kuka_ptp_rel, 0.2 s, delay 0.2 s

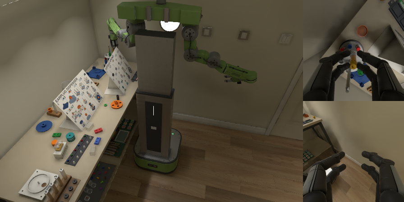R joints 88 7 58 10 103 -143 23, 264 -546 160, 67 51 -54, 60 -80 0, 40, tips 18 -28 147, 18 28 146, -18 28 146, -18 -28 147. L joints 44 31 41 28 43 -124 41, 489 586 207, 0 0 -100, -75 -66 0, 14, tips 18 15 146, 18 -15 147, -18 -16 147, -18 16 147. Torso joints 821. Base. Camera -1335 -311 1150, 74 21 -64, 26 -97 -1

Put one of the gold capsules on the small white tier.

R: GRIP(40.4)
L: PTP_REL {A1 0.13, A2 0.84, A3 -1.35, A4 -0.15, A5 -0.60, A6 1.02, A7 -0.73}
L: GRIP(14.7)
